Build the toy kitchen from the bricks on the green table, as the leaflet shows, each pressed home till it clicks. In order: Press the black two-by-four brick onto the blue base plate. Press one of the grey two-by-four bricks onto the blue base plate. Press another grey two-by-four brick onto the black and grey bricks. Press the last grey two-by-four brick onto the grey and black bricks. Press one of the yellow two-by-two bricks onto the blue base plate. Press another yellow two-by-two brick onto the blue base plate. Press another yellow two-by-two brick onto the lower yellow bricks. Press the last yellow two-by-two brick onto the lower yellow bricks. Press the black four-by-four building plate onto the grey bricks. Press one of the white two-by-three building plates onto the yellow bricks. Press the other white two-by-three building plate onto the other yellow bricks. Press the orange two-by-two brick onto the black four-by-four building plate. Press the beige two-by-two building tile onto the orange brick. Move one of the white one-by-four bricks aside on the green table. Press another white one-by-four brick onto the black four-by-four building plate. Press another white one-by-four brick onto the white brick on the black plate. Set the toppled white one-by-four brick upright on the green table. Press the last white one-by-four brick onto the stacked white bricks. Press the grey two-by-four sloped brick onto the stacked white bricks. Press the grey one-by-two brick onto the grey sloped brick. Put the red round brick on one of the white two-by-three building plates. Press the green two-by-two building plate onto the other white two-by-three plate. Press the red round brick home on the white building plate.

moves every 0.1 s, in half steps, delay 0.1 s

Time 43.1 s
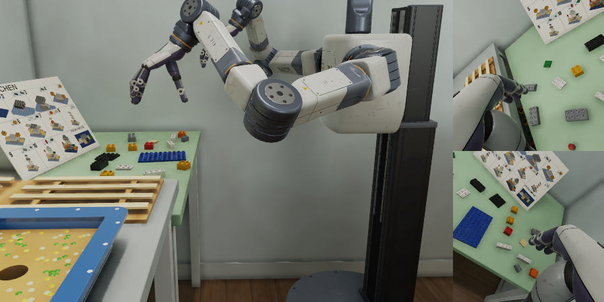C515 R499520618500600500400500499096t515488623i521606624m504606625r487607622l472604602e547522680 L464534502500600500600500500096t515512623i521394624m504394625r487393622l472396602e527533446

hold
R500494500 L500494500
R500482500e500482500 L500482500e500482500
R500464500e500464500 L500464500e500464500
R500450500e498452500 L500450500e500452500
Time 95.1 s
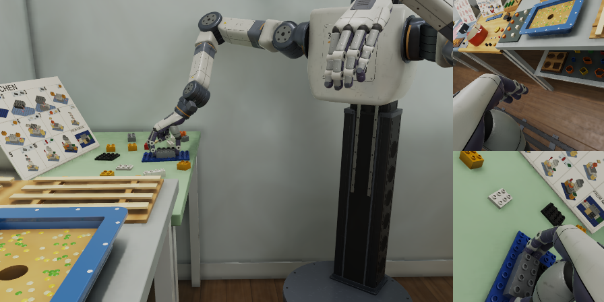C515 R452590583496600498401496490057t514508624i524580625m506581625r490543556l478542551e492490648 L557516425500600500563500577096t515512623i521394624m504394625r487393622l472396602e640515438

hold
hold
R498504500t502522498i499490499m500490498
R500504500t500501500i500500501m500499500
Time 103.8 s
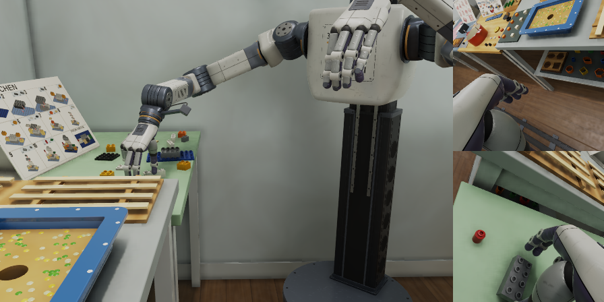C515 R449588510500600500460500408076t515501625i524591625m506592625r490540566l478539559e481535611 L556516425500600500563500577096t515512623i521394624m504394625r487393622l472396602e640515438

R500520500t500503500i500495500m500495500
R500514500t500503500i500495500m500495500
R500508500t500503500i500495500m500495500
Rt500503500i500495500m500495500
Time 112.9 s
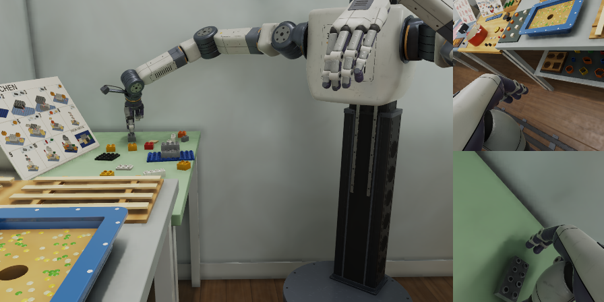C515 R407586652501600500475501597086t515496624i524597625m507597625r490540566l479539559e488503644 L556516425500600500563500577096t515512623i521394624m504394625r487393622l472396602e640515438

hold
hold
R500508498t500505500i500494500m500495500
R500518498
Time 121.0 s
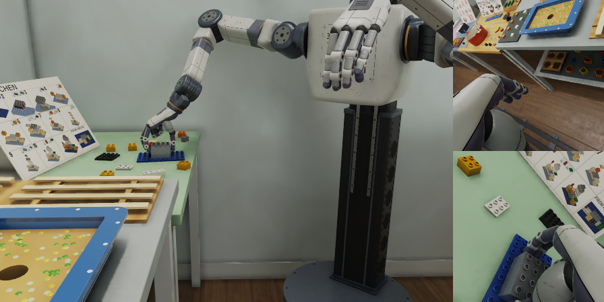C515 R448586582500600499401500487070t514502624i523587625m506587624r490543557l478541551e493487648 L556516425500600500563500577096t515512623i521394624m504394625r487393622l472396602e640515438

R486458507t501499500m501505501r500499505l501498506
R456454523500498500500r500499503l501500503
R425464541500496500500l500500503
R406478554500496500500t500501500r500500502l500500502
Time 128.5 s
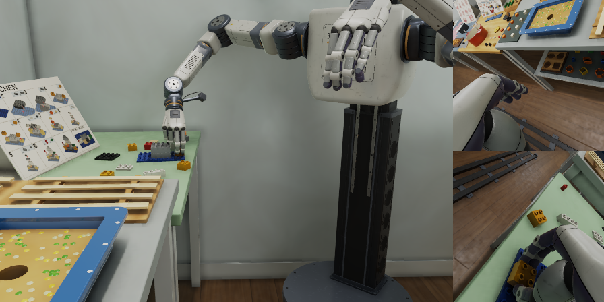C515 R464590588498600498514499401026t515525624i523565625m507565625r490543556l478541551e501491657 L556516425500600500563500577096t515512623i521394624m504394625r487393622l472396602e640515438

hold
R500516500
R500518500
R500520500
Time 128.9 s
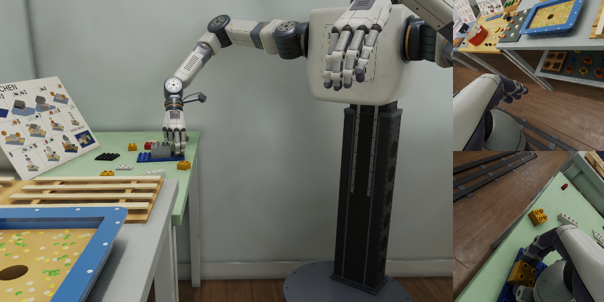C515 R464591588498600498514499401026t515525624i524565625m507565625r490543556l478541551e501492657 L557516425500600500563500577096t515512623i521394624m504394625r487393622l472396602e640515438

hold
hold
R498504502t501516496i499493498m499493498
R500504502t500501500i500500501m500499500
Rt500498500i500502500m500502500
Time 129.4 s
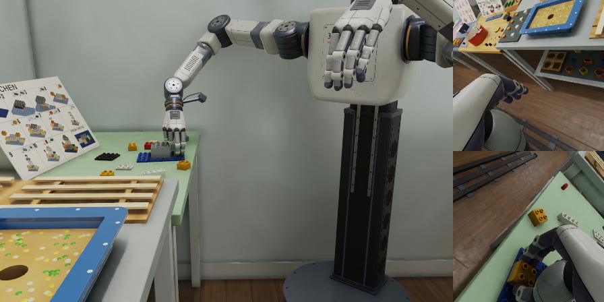C515 R464590588498600498514499401026t515524624i524566625m507566625r490543556l478541551e501492657 L556516425500600500563500577096t515512623i521394624m504394625r487393622l472396602e640515438

R502504502t500496500i500504500m500504500
R500502502t500491500i500511500m500511500r500499502l500499502
R500496500t500487500i500516500m500515500r500496503l501497503
R498476500t500491500i500516499m500510500r500499505l500498505
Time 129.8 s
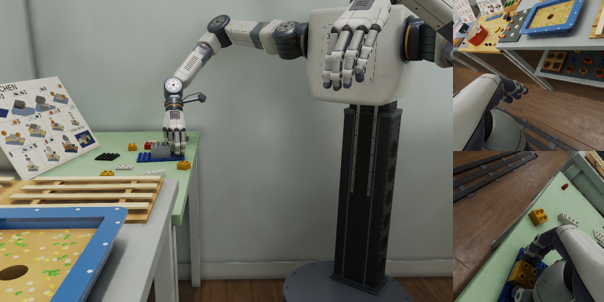C515 R464591588499600498514499401041t515518624i524573625m507574625r490542557l478541552e501491657 L556516425500600500563500577096t515512623i521394624m504394625r487393622l472396602e640515438

R494452504t500497500i500507500r500499503
R471434516500498500500t500501500i500499500r500501505l500500502
R446432529500494498500l501500502
R421450541502492498500r500501503
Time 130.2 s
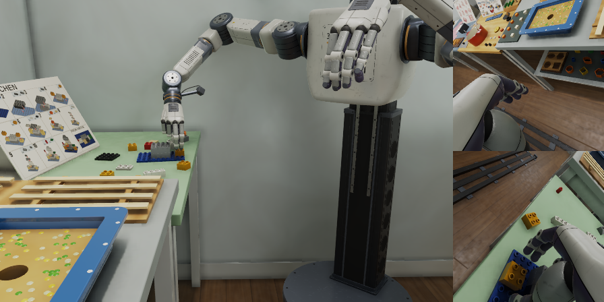C515 R458579591499600499516499401054t515512624i524582625m507581625r490541563l478539556e504489659 L556516425500600500563500577096t515512623i521394624m504394625r487393622l472396602e640515438

R407472548502492498500r500500502l501500502
R403490552502492498500l500500502
R401500552500492500500
R403510552500492500500r500499501
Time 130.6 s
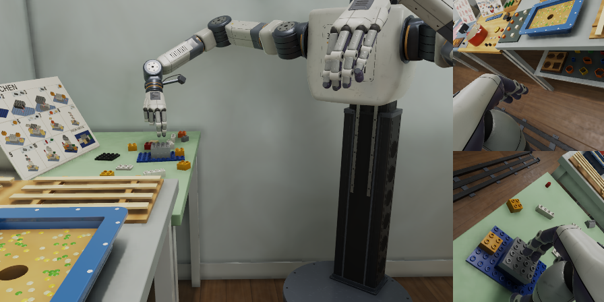C515 R442575599500600499521499402054t515512624i524581625m507581625r490541565l479539559e498494654 L556516425500600500563500577096t515512623i521394624m504394625r487393622l472396602e640515438

R403518552502492500500
R409528548502494500500
R421534541504496500500
R444538531504496500500
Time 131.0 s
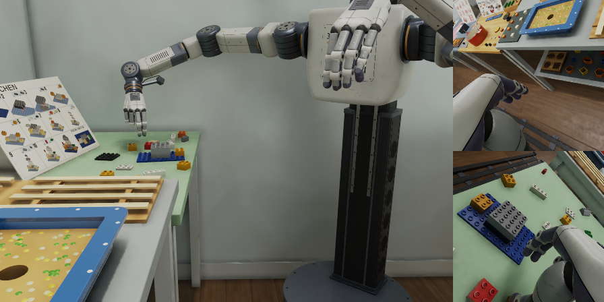C515 R421580610500600499526499403054t515512624i524581625m507581625r490540566l478539559e486505641 L556516425500600500563500577096t515512623i521394624m504394625r487393622l472396602e640515438

R467540518
R483530509
hold
hold
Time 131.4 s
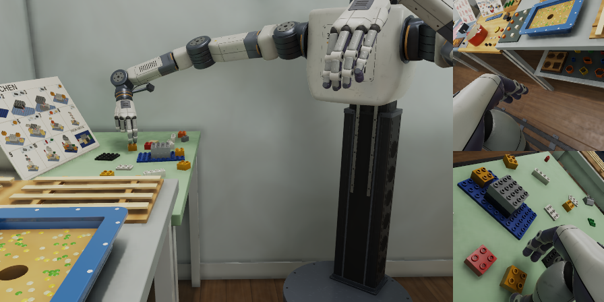C515 R417586612500600500528500404054t515512624i524581625m507581625r490540566l478539559e482511632 L556516425500600500563500577096t515512623i521394624m504394625r487393622l472396602e640515438

hold
R500510500500500500500t500504500i500496500m500497500
R498520500t500505500i500495500m500495500
R498526498t500505500i500495500
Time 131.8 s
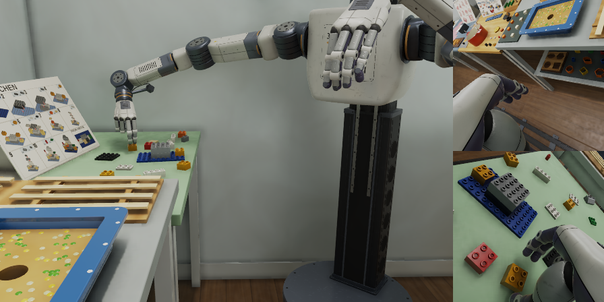C515 R417587613500600500527500404050t515514624i524579625m507579625r490540566l478539559e481512631 L556516425500600500563500577096t515512623i521394624m504394625r487393622l472396602e640515438

R500524500t500504500i500495500m500495500
R500520500t500504500i500495500m500495500
R500514500t500504500i500496500m500495500
R500508500t500504500i500496500m500495500
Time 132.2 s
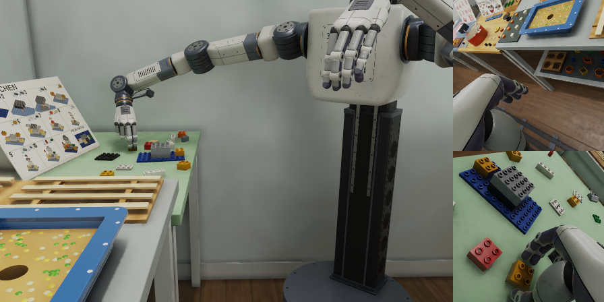C515 R417591612500600500527500404037t515520624i524572625m507572625r490540566l478539559e481515629 L556516425500600500563500577096t515512623i521394624m504394625r487393622l472396602e640515438

Rt500504500i500496500m500495500
Rt500504500i500496500m500495500
Rt500504500i500496500m500495500
Rt500499500i500496500m499500500
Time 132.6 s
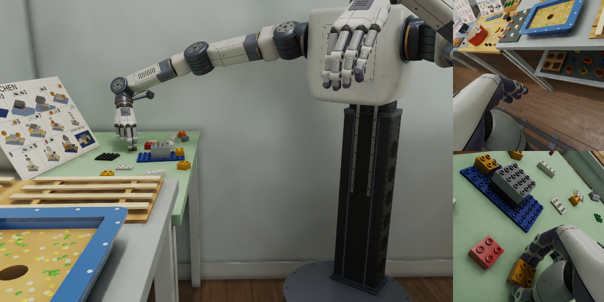C515 R417592613500600500527500404030t515523625i524568625m507567625r490540566l478539559e481515628 L556516425500600500563500577096t515512623i521394624m504394625r487393622l472396602e640515438

Rt500504499i500499500m500498499
Rt501513497i499496499m500495498r500500498l501501499
Rt502522495i499493498m500491497r500500497l501500497
Rt502522494i499491497m499490496l501500497
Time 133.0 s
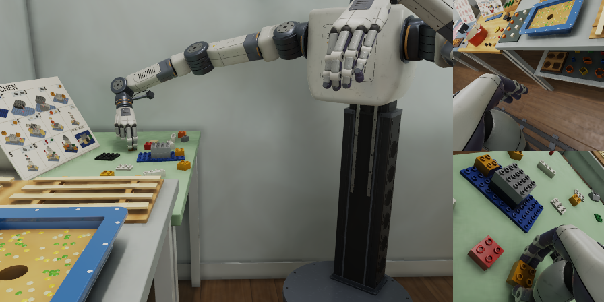C515 R417592613500600500527500404028t515524624i523567625m507567625r490540565l479539559e481515629 L556516425500600500563500577096t515512623i521394624m504394625r487393622l472396602e640515438

R500488496i499489497m499488496r500500497l501500497
R504468492500502500500t501521494r500500497
R514454475500504500500l500500498
R529450448500508500500r500500497l500500498
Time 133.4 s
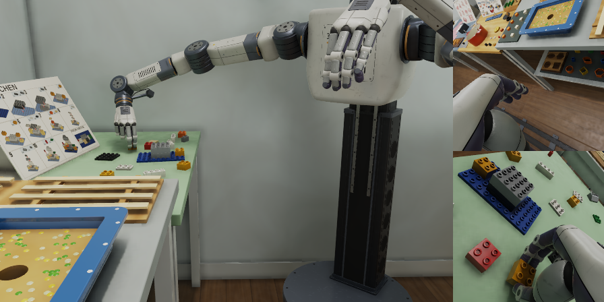C515 R418587611500600500526500403026t515525624i524567625m506566625r490540561l479539555e482511634 L556516425500600500563500577096t515512623i521394624m504394625r487393622l472396602e640515438

R541460420498510500500
R548476409498512500500r500501497l500501498
R548496405498512500500
R544512411500512500500
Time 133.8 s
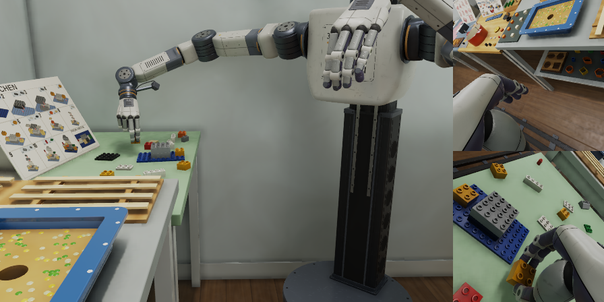C515 R427581594500600500519500402026t515525624i524567625m506566625r491541558l479540552e488503643 L556516425500600500563500577096t515512623i521394624m504394625r487393622l472396602e640515438

R534524430r499501499l500501499
R523534455498504500500
R511532481
R504518494r500501499l500501499
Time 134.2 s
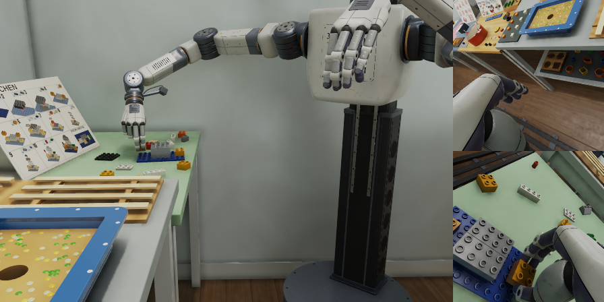C515 R432587583500600500515500401026t515525624i524567625m506566625r490542557l478541552e487503643 L556516425500600500563500577096t515512623i521394624m504394625r487393622l472396602e640515438

R500504500500502500500
hold
R500500500500500500500
hold
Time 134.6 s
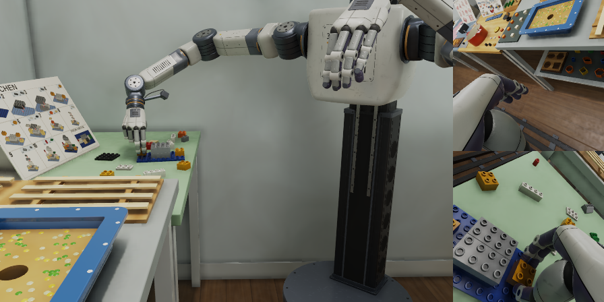C515 R432588583500600500514500401026t515525624i524567625m506566625r490542556l478542551e487504643 L556516425500600500563500577096t515512623i521394624m504394625r487393622l472396602e640515438

R500504502
R500506502500498502500
R500508502
R500508500
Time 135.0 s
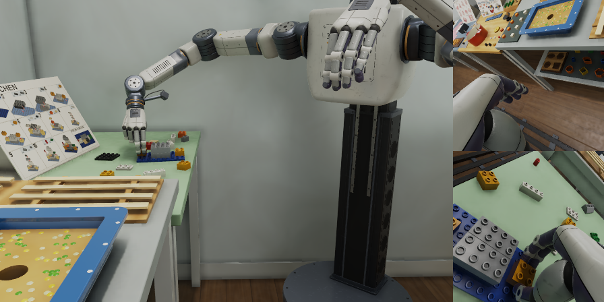C515 R432588584500600500515500401026t515525624i524567625m506566625r490542556l478542551e487504642 L556516425500600500563500577096t515512623i521394624m504394625r487393622l472396602e640515438

R500506500
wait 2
Rt502525492i498488496m499487495r500501500
R500506500t503530490i498485496m499485494
R500512500t503530489i498485495
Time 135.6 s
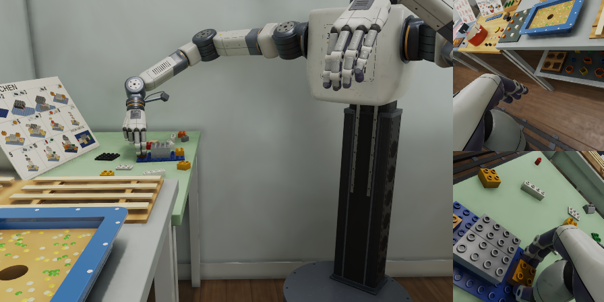C515 R432589584499600500515500401026t515525624i523566625m506566625r490543556l478542551e487504642 L556516425500600500563500577096t515512623i521394624m504394625r487393622l472396602e640515438

R500516500t503531489m500484494
R500520500
R500520500
R500520502
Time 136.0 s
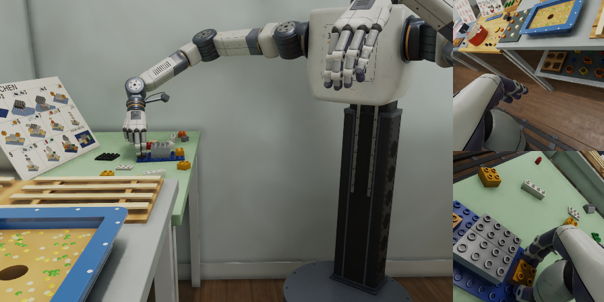C515 R432590583499600499515500401025t515525624i523566625m507565625r490543556l478542551e487505642 L557516425500600500563500577096t515512623i521394624m504394625r487393622l472396602e640515438

R500520502
R500522502
hold
hold
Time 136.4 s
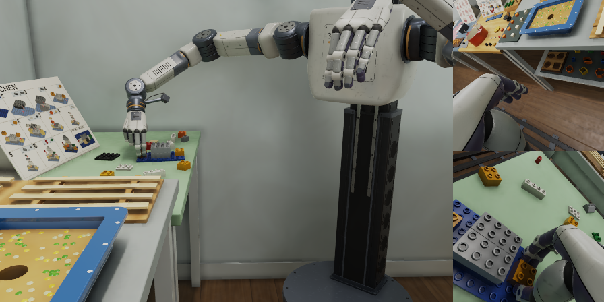C515 R432590583499600499515499401025t515525624i523566625m507566625r490543556l478542551e487505642 L557516425500600500563500577096t515512623i521394624m504394625r487393622l472396602e640515438

R498506500t501516496i499493498m499492497
R500506502t500499500i500499500m500499500
Rt500498500i500502500m500502500
Rt500496500i500504500m500504500
R502504502t500491500i500511500m500512500r500499502l500499501
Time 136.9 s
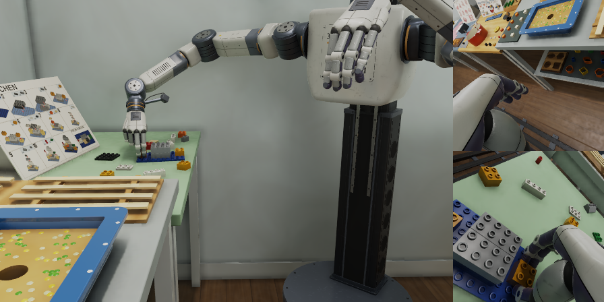C515 R432591584499600500515500401030t515523624i523568625m507568625r490543556l478542551e487505642 L556516425500600500563500577096t515512623i521394624m504394625r487393622l472396602e640515438

R500498500t500487500i500517500m500516500r500500504l501497503
R498480496t500488500i500517500m500516500r500498506l500499504
R495460486500502500500t500496500i500508500m500511500r500499503l500499503
R489448459500506500500t500501500i501499500m500501500r500497504l500499505
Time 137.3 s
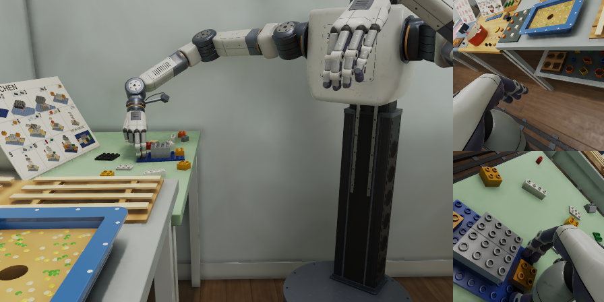C515 R431588583500600500515500401059t515510624i523585625m507584625r490542561l478540554e487504643 L556516425500600500563500577096t515512623i521394624m504394625r487393622l472396602e640515438

R480452429500510500500i501496500m500496500r500498503
R472466404500514500500i500496500r500499503l501500504
R469480396500516500500m500497500r500500502l501500502
R469488394500516500500
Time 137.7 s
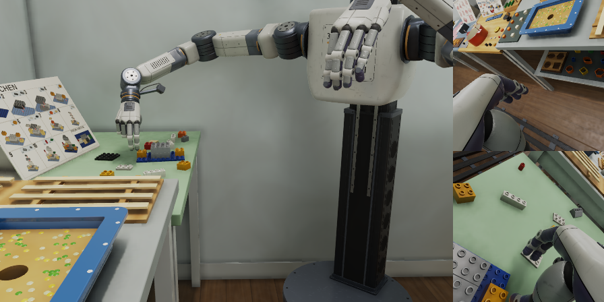C515 R427580569499600500508500400054t515512624i524581625m507582625r490540565l479539559e483507636 L556516425500600500563500577096t515512623i521394624m504394625r487393622l472396602e640515438

R469494396500516500500r500501501
R471500394500518500500
R470506396500516500500e471518422
R472514400500514500500
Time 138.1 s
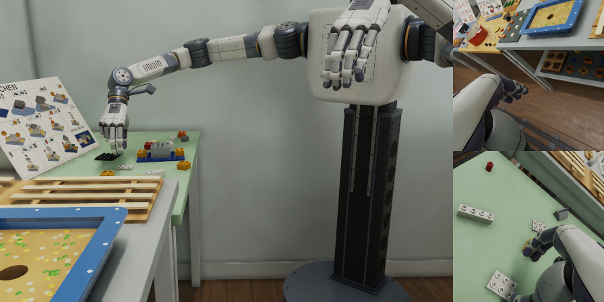C515 R422579548500600500496500400053t515512624i523581625m507581625r490540566l479539560e477512622 L556516425500600500563500577096t515512623i521394624m504394625r487393622l472396602e640515438

R474522410500512502500
R482532437500508502500
R488534463
R495524488500502500500
